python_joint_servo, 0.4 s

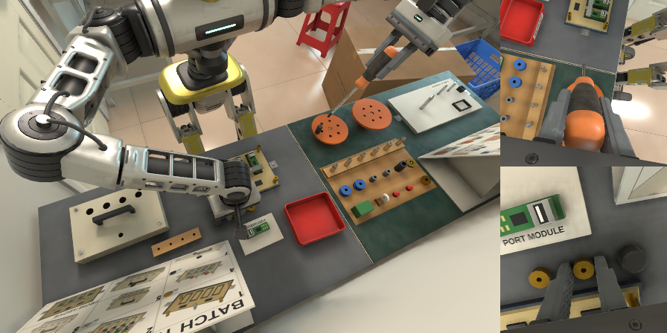R joints 102 30 -122 103 -85 63 -106, 423 -125 815, 0 0 -100, -9 -100 0, 25. L joints 96 75 -66 108 127 -100 -51, 350 271 1086, -4 -49 -87, -100 8 0, 29. Torso joints 358. Base. Camera 607 -212 1451, -40 26 -88, 48 88 5
right.servo_j([1.773, 0.523, -2.129, 1.793, -1.483, 1.094, -1.852])
right.gripper.move(0.025)
left.servo_j([1.675, 1.314, -1.151, 1.880, 2.219, -1.751, -0.881])
left.gripper.move(0.029)
torso.move(0.358)
base.move(0.000, 0.000, 0.000)

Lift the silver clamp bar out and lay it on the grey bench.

right.servo_j([1.770, 0.521, -2.131, 1.795, -1.490, 1.090, -1.847])
right.gripper.move(0.032)
left.gripper.move(0.001)
